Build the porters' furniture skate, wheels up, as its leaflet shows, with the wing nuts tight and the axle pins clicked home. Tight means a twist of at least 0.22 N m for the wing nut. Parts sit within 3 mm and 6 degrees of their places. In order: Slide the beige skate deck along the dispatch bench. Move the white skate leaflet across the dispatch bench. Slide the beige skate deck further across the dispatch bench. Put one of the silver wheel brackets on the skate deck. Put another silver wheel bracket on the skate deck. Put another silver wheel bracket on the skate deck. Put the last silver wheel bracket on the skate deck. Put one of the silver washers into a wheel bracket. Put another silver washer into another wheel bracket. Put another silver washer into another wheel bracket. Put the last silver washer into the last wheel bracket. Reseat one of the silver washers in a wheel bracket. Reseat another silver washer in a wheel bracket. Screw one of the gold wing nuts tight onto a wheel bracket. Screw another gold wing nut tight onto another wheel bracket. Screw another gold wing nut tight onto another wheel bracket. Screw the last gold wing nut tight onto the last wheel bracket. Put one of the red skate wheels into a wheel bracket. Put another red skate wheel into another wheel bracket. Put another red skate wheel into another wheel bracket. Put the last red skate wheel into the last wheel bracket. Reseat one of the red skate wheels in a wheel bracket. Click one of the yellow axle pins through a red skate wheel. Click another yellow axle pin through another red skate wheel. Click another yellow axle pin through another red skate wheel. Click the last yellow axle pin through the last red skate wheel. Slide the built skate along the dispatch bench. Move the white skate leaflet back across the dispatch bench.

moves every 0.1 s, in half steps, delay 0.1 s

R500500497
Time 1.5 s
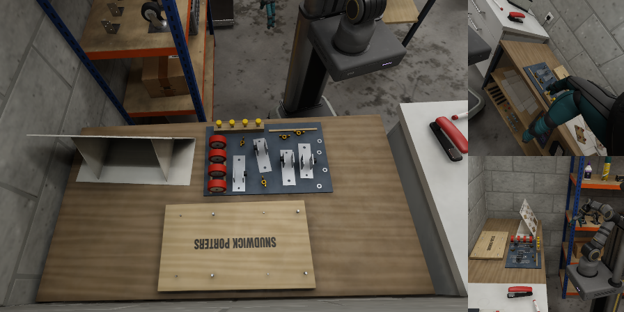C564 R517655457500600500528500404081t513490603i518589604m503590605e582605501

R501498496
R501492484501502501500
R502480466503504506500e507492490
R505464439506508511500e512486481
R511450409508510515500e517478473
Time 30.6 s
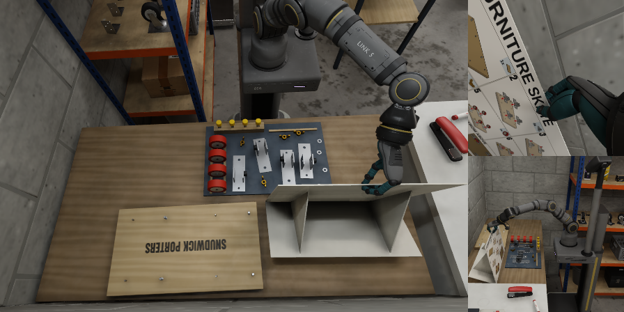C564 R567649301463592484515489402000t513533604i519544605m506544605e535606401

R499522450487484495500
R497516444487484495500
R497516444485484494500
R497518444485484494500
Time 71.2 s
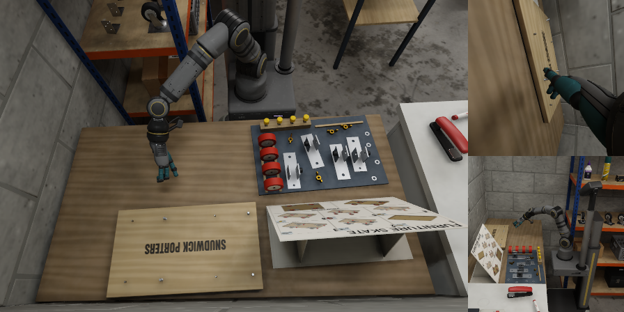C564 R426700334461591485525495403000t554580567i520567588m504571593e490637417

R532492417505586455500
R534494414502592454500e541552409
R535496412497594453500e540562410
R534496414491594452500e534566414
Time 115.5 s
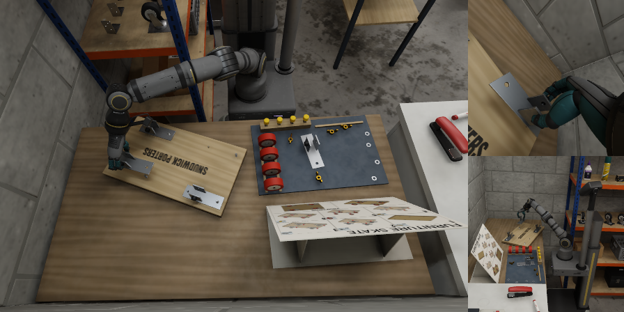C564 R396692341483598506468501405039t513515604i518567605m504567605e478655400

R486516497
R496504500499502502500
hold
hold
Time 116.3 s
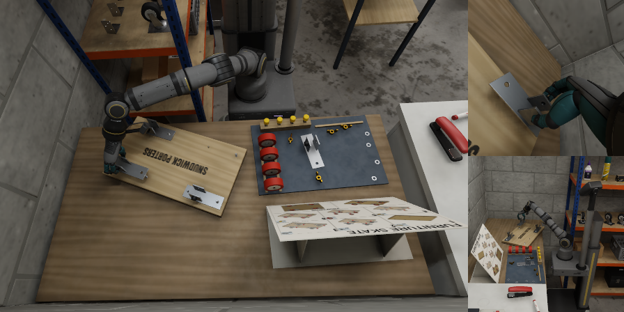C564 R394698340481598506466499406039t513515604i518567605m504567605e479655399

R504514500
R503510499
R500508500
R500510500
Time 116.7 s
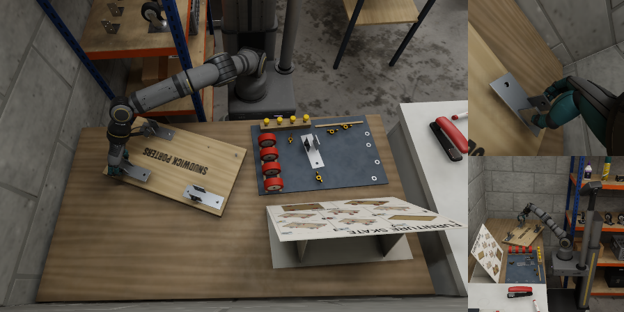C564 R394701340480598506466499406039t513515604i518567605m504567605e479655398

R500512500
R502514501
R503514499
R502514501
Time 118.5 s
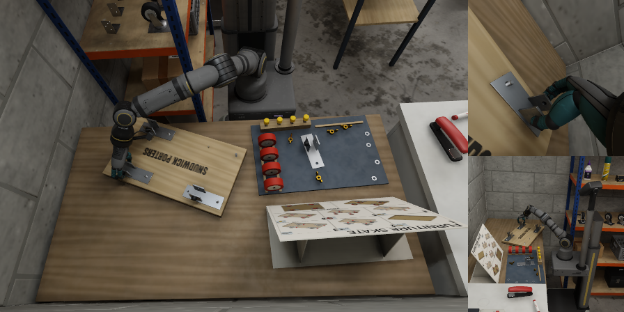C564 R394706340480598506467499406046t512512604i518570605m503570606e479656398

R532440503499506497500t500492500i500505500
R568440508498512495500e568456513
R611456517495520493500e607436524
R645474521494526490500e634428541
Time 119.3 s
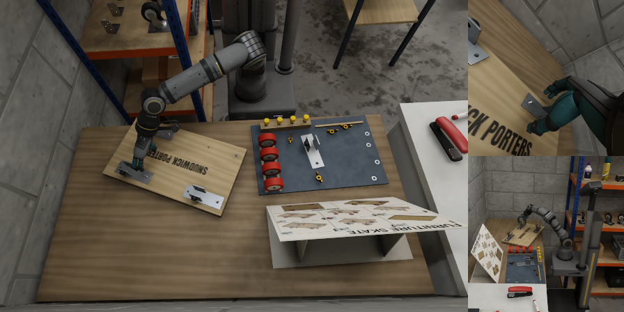C564 R424696344487599504449497414063t512501604i518577606m503577605e509640409

R680504531494534486500e648500571
R680502531494534486500e656524564
R680498531491534486500e662550562
R680496531491534486500
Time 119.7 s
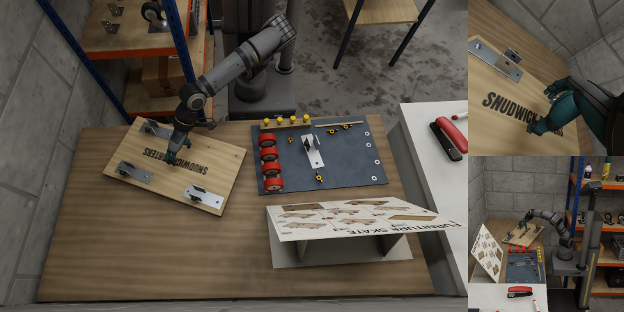C564 R451697349495600502435498424063t512501604i518577606m503577605e532641419

R680496531490534488500
R681496529490532488500
R681496529489532490500
R681498529489532492500
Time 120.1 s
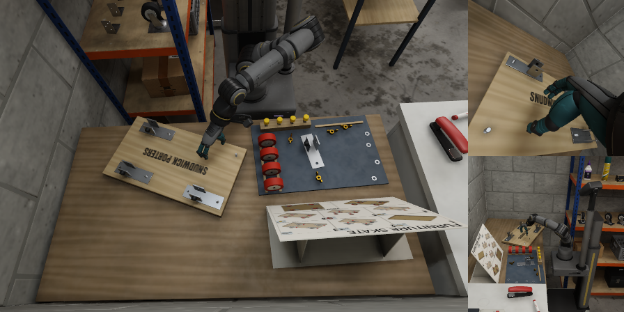C564 R475696352500600498424499434063t512501604i518577606m503577605e549651427

R680498531489534492500
R680500531488534494500
R680500531487534491500
R680500531486534493500e534600569
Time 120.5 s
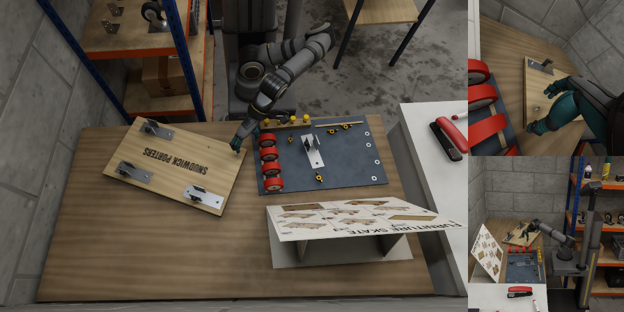C564 R502696356503600491415498448063t512501604i518577606m503577605e563667440

R681500529487534491500e522588557
R681502529489534492500e515578544
R683502530489532492500
R674506530489532492500
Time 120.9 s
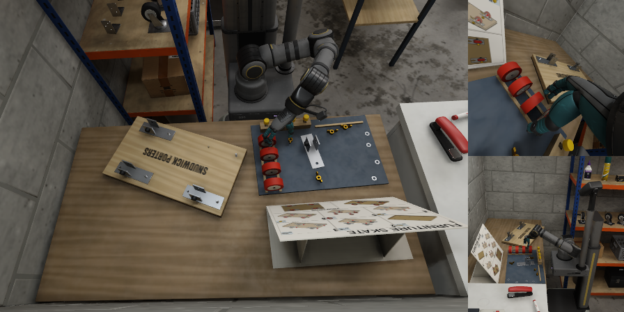C564 R533696361505598482406499466063t512501604i518577606m503577605e568684452

R638530525491524495500
R595552516495518497500
R550552508
hold
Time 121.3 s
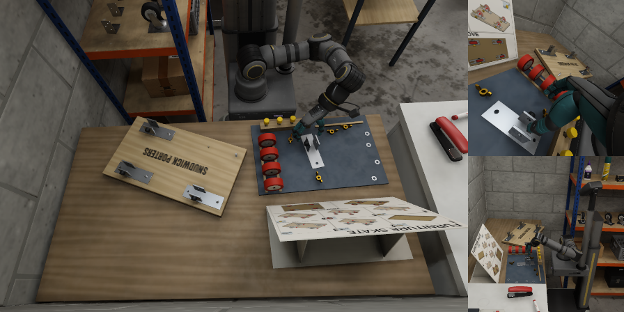C564 R553700364505597476402499478063t512501604i518577606m503577605e569690454

hold
hold
hold
hold
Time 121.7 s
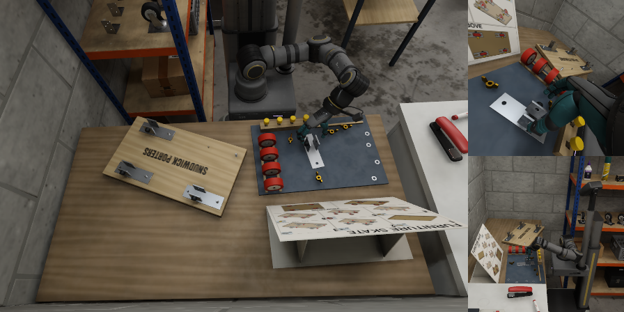C564 R555703365505597476402500479063t512501604i518577606m503577605e569691455

R499516497t500503500i500498500m500497500
R499530497499498497500t500505500i500496500m500495500
R498540499t500505500e500526509
R498538499t500505500i500496500m500495500
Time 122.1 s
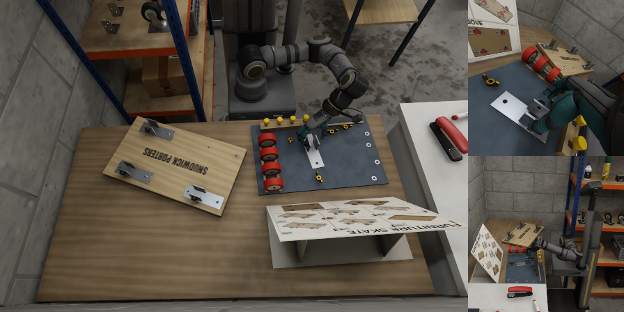C564 R555706365506597476402500479056t512505604i518574606m503573606e569692455

R496528498t500505500i500496500m500495500
Rt500505500i500496500m500495500
Rt500504500i500496500m500495500
Rt500504500i500495500m500495500
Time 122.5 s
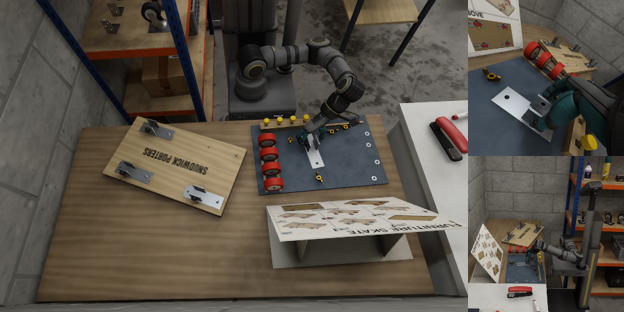C564 R555710364506597476402501479045t512511604i518569606m504568606e569695456

Rt500504500m500499500
Rt500499500i500495500
Rt501502500i500498500m500498499
Rt501510499i500494499m500495499
Rt501517497i500491498m500493498
Rt501518497i500489498
Rt502518497i499488498m500492499
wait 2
R495472493500498500500
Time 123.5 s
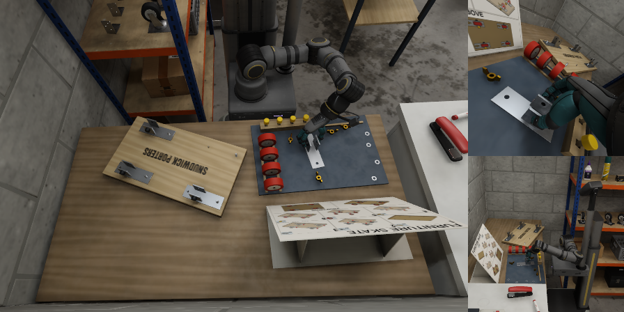C564 R555710364506597476402501478040t512513604i517565605m503565605e569695456

R488442485500494500500
R470404466500486500500
R451378452498478499500
R421380436498468499500e493416449
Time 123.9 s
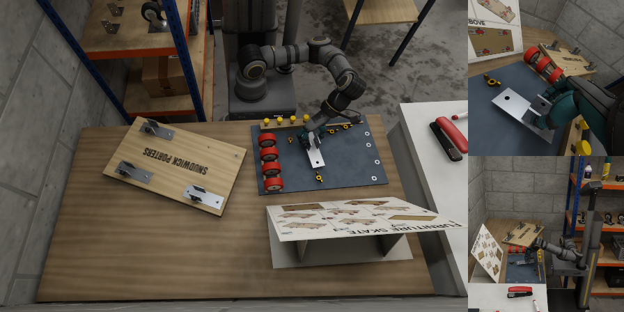C564 R554704363506597476403500476040t513513604i517565605m503565606e569691454

R392398426496460498500e488416446
R366434423496454498500
R348462423496450498500
R337484433496448498500
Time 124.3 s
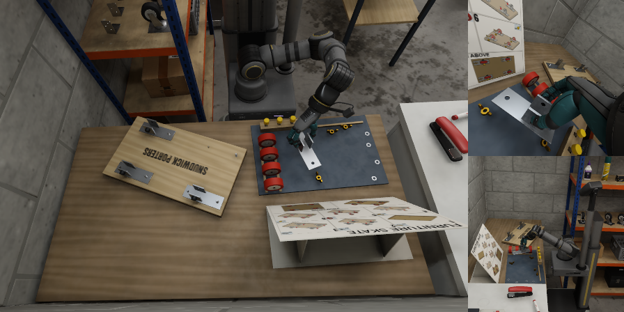C564 R538687351513597477410501456040t513513604i517565605m503565606e566674444

R330494445496446498500
R326498470495444497500e431380464
R323500498495444497500t500518496i500489498
R324500525495444497500
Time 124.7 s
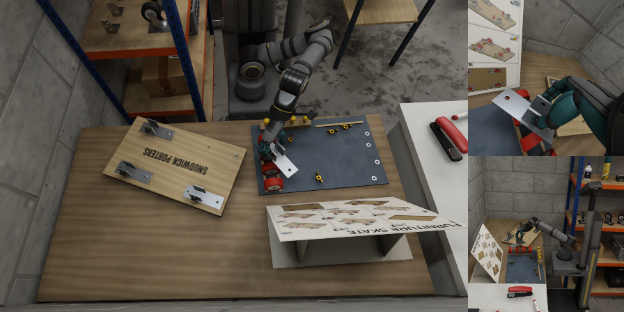C564 R514686344520596481427502432040t513513604i517565605m503565606e557657438

R327502547496446498500
R333506561496448498500
R340516568496450498500
R367542564498456499500
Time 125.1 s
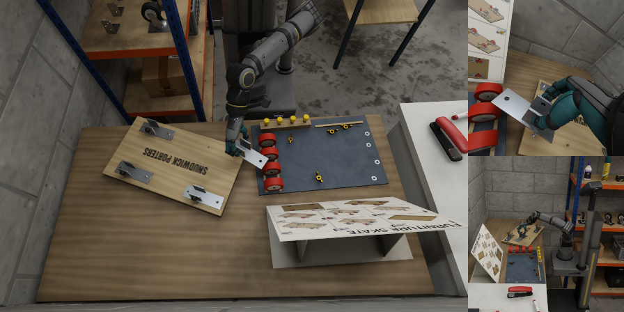C564 R488686350526595486448501414039t512513604i517565605m503565606e538639437

R401564556498464499500
R439558538
Re467488494
hold
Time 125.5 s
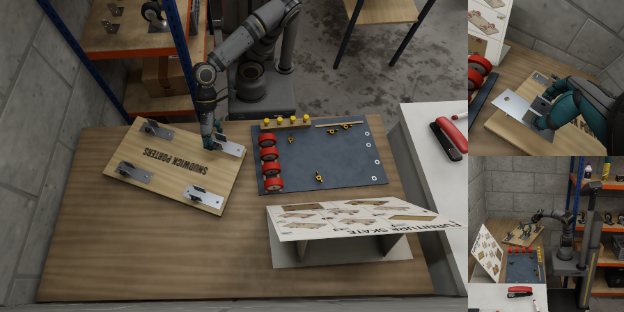C564 R474693358529595489464501407039t511513604i517565605m503565606e526633437

R496504503
hold
hold
R500516500499500502500t503518497m500492498
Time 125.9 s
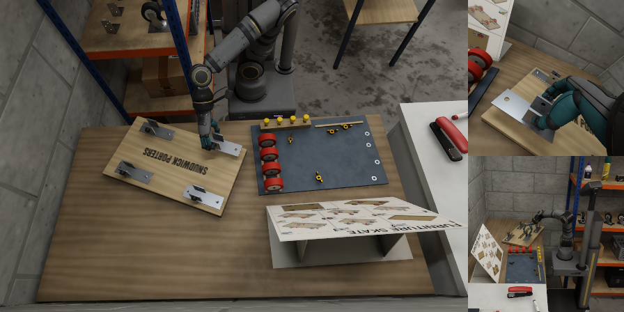C564 R472695359529595490465500406039t511513604i517565605m503565606e525633437

R500532500496500503500
R500534500
R498526499
R498516499
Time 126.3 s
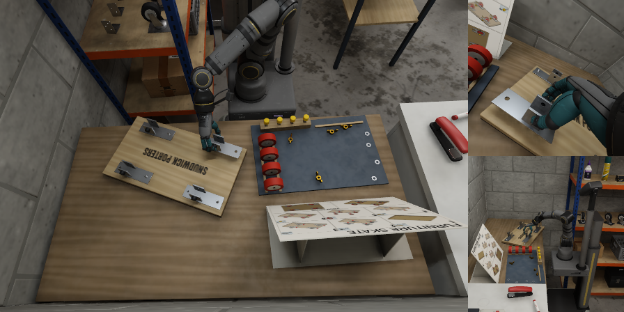C564 R472699359528595488465499406039t513513604i517565605m503565606e524632437

R498512499
R498510499
R500510500
R500512500
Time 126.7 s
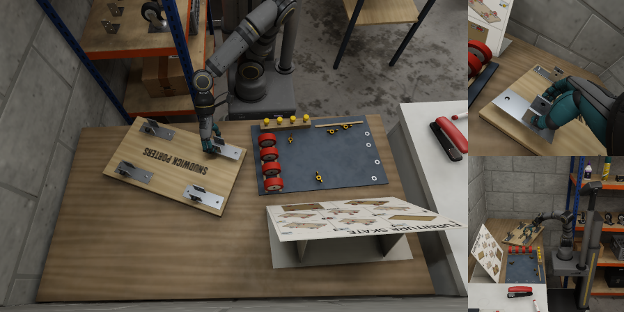C564 R472701359528595488465499406039t513513604i517565605m503565606e523632437

R500514500
R501514498t500518497m501493498
R498516499
R498516499
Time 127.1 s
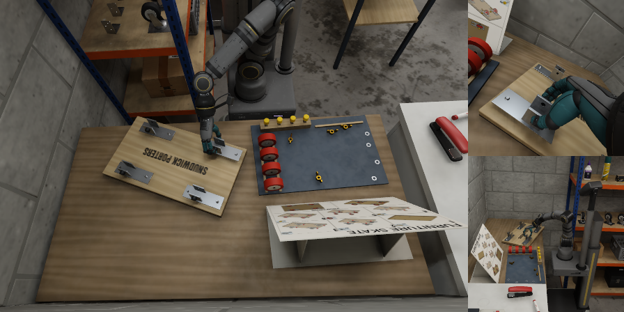C564 R472704359528595488465498406039t512513604i517565605m503565606e522632437

R498516499
hold
hold
hold
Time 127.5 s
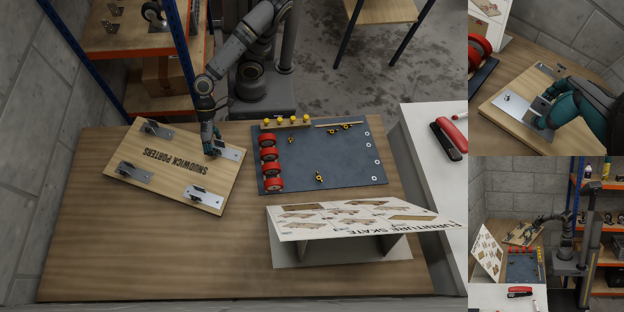C564 R472706359528595488465499406039t512513604i517565605m504565605e520631437

hold
R500504500t501509499i500494499m500496499
Rt499500500i500499500m500499500
Rt500499500i500501500m500501500
R501502498t500499500i500501500m500502500
Rt500498500i500502500m500502500
R501496498t500498500i500503500m500503500
R500476500t501493500i500507500m500506500
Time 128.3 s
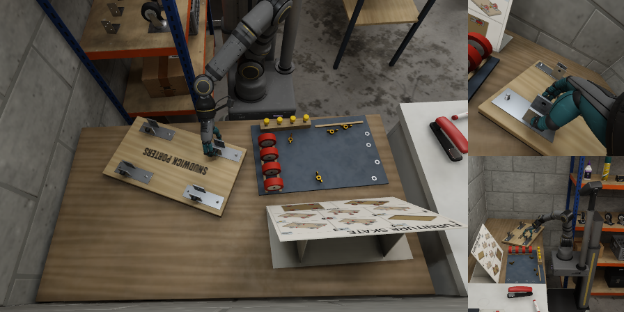C564 R472706359528595488465499406045t512511604i518567605m504568606e520631437

R498448499t501495500i500505500
R498418499
R498400499e539514502
R500418500
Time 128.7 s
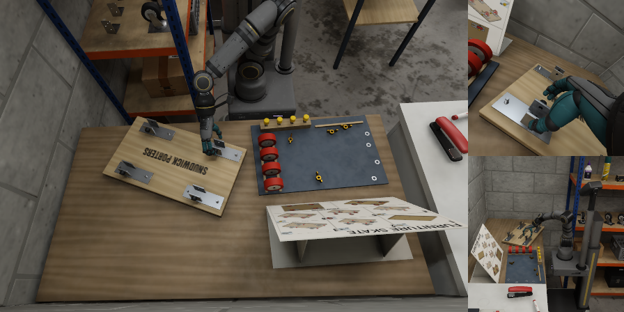C564 R472699359528595488465498406056t512505604i518573605m504573605e525633436

R500448500
hold
hold
hold
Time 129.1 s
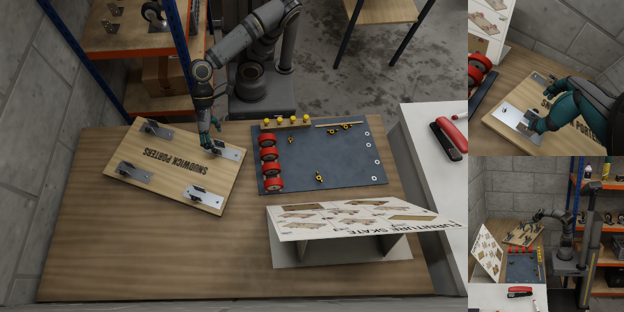C564 R472690360528595488465498406056t512505604i518573605m504574605e527634437

hold
hold
Rt500498500i499503500m500495499
Rt500494501i498508501m500481491
Rt500488500i496512500m501469476
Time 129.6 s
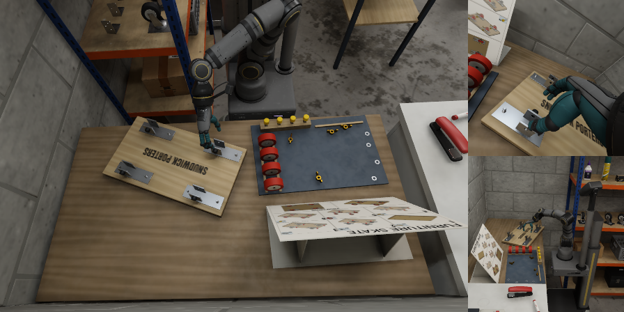C564 R472690359528595488465498406056t512504604i517575605m504570605e527634437

Rt500487499i496512498m501471466
Rm503483468
hold
Rm500499493
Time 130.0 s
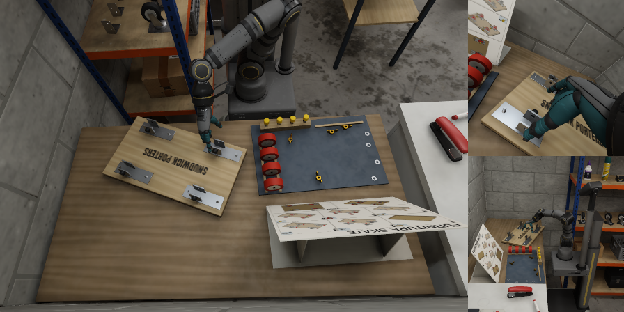C564 R472690359528595488465498406059t512491604i513588604m505537567e527634437

Rm500500497
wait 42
R536492496499498502500t501508500i500495501
R576486492500494504500t501512497i500489497
R623484490501490507500t500514490i500488492
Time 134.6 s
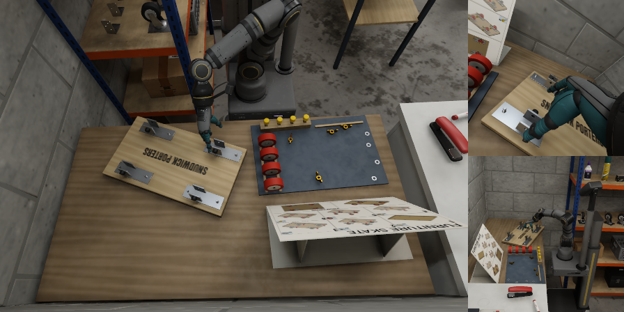C564 R473690359528595488465498406057t513492604i513587605m505537562e528634437

R651490487502486510500t500513487i500490488e602556547
R668496486503484511500t500510490i500491489e596564557
R676498488503484511500t501511495i501490494
R680500488503484511500t501510498i501490497
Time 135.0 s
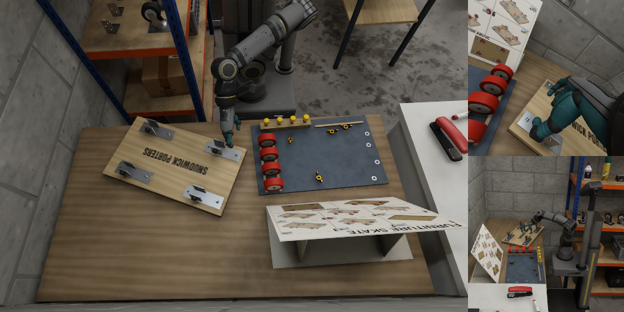C564 R493688358524597490471497404031t513510592i513570594m505537562e543642442

R680500488502484510500t500505499i500494499
R681500486502482510500i501495500
R681500486503482508500
R681500486504482509500i500498500
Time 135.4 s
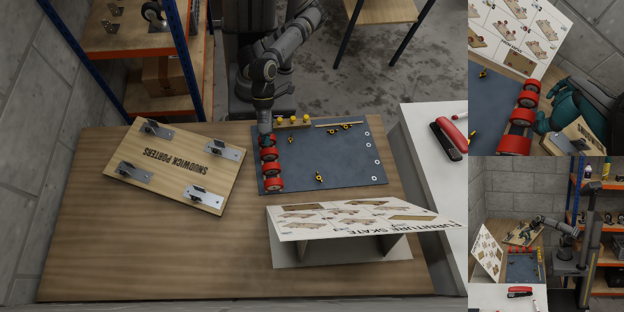C564 R523688355518598494480497402018t514518590i514560592m505537562e555655453

R681502486503484511500t501502500
R681502486503484511500t501500500i500498499
R680502488502484510500t500503499i501495498m500500498
R678500487502484510500t499500500i500499500m500500501e525538486
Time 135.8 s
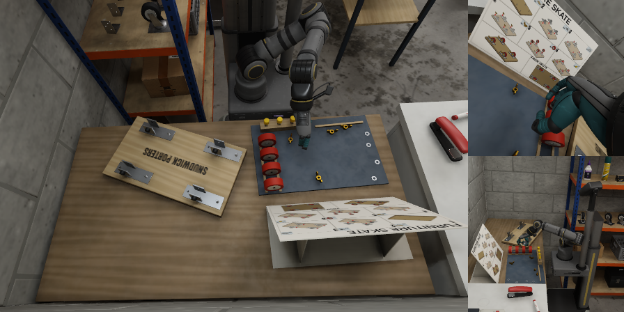C564 R551688353512599497489498401016t514519590i514558591m505537562e560662455

R678500487503482508500t500501501i500502501m500500501e525536474
R679504485503482508500t500500501
R679512485503482508500
R672532486502484510500
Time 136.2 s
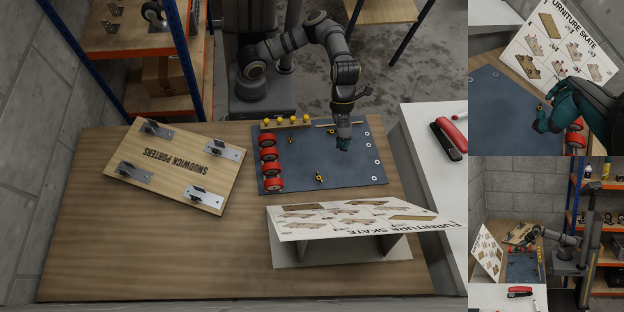C564 R578688351507600499498499400015t514520591i514558592m505537563e563667451

R660558487502486510500e521546443
R643590489501486507500e522558449
R623614490502488505500e521566455
R592624492501490503500
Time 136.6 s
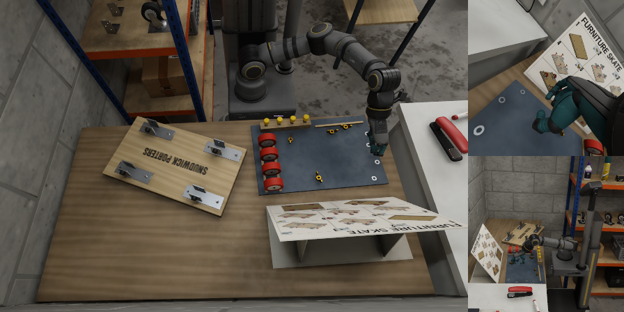C564 R602697350501600500505500400015t514520591i514559592m505537563e566674442

R563618492
R534586495
R515550497
hold
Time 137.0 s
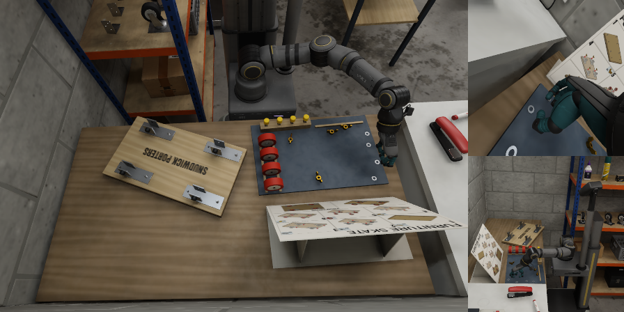C564 R612714349500600501509501400015t514520591i514559592m505537563e568681440

hold
hold
hold
R496512498499500502500
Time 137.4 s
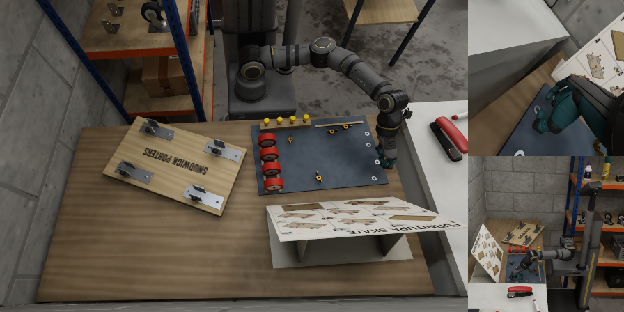C564 R613715349500600501509501400015t514520591i514559592m505537563e568682441

R496526498
R496536498497500501500
R498536499
R498526499
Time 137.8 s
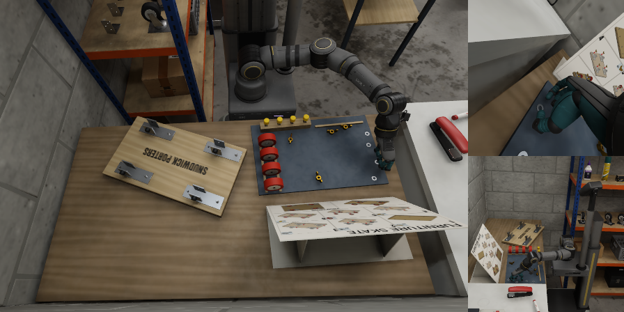C564 R613719348500600500509500400015t514520591i514559592m505537563e568684441

hold
hold
hold
Rt501503500i500498500
Rt501505500i500495501
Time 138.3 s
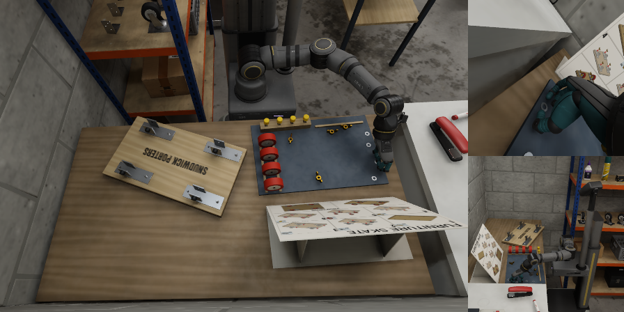C564 R613721348500600499509499400015t514520591i514558591m505537563e569684442

hold
Ri500495500
Rt500502500i501495500
Rt500502500i501495500
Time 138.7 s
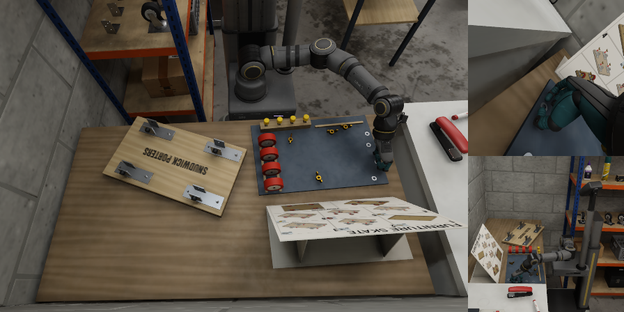C564 R613721348500600499509499400007t515525590i515552591m505537563e569684442

Rt500502500i501496501
Rt500503500i500496501
Rt500499500i499500500
Rt500501499i500498499m500500499
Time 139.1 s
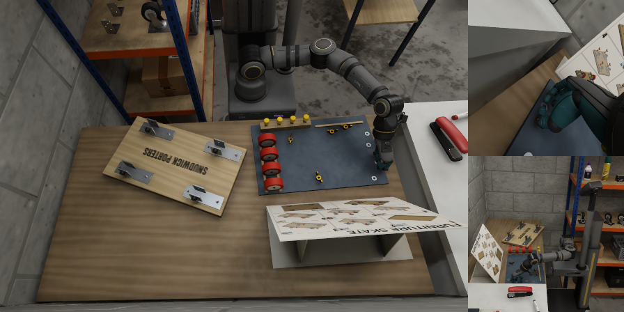C564 R613721348500600499509499400005t515526591i515549592m505537563e569684442

Rt500502498m500500497
Rt500503499i500497499
R498500499m500500497
R498494499m500500497
R498484499
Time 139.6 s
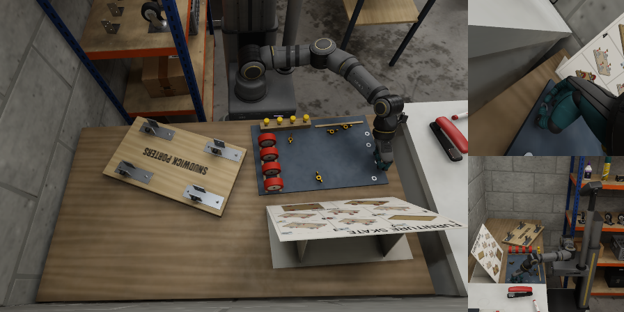C564 R613721348500600499509499400005t514526590i515549591m505537560e569684442

R496472498
R492456498m500500498e498486495
R478426495501500498500e494470495
R456398493e489454499
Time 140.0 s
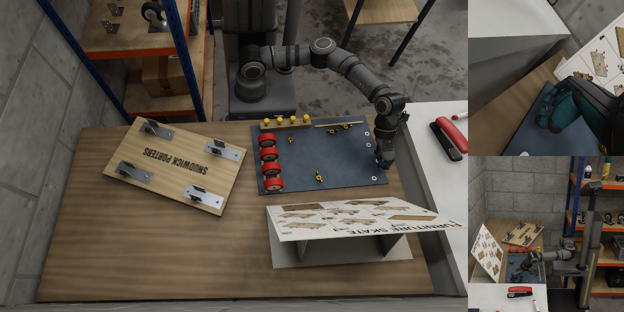C564 R612717348500600499509499400005t514526591i515549591m505537557e568682441

R421386491502498496500e484438510
R387398488501498494500e482436522
R355430488501498494500e481440533
R336462486501498494500e480444535
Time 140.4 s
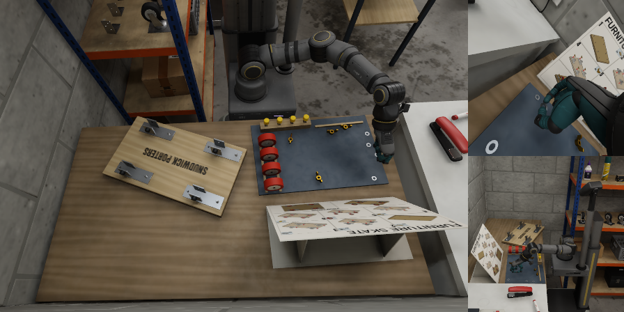C564 R604703347501600500509499400005t514526591i515549591m505537556e567675443

R324484487501498494500e477444526
R320496487501498494500e474444516
R318500486502498492500e470442502
R318502486e466440487
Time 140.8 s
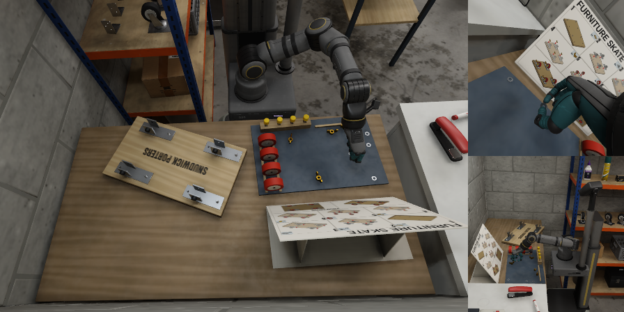C564 R579698345506600500511499401005t514526591i515549591m505537556e563666447

R316502485503498495500e462438473
R318502486501498494500e457436462
R317500488502498492500e451436452
R318500490502498492500e444436444
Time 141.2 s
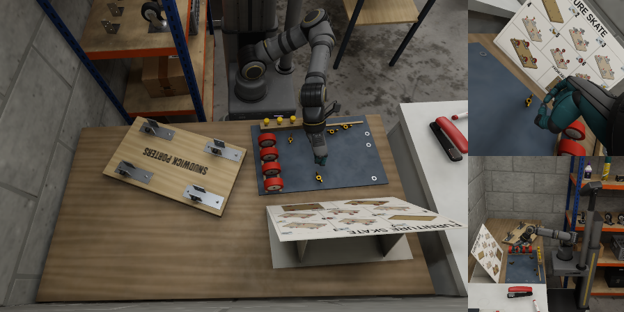C564 R552698343509600501512500401005t514526591i515549591m505537556e558657445

R318500499502498492500e436438442
R318500511501498494500e429440445
R322500526501498494500e426444452
R324500539501498494500
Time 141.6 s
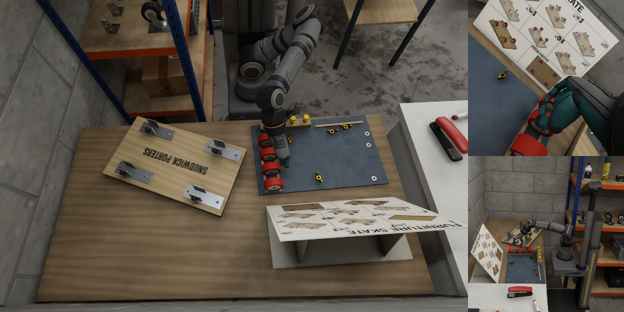C564 R521698343514599501513500401005t514526591i515549591m505537556e546645435

R327500550501498494500
R330500558501498494500
R330500562501498494500
R330500562501498494500
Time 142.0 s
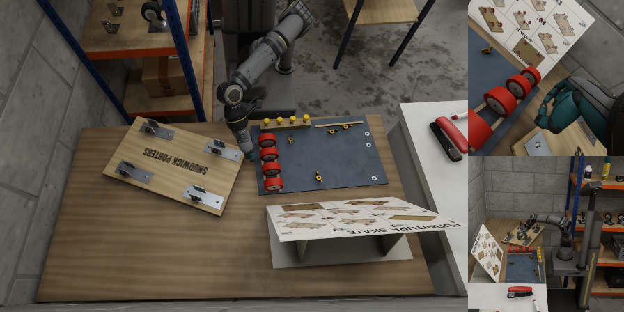C564 R495698351518598502514499401005t514526591i515549591m505537556e532637430

R330500562501498494500
R335500561503498495500
R354498555503498495500e358472525
R377496546e394488508
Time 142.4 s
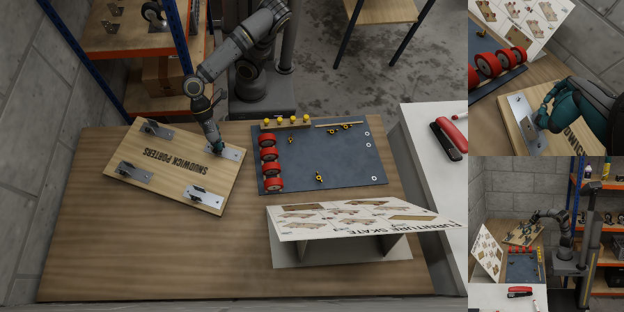C564 R473699359521598503515500401005t514526591i515549591m505537556e516632429

R396494538e438504477
R400494536498500499500e464518439
R384498541500500496500
R361506549501498494500
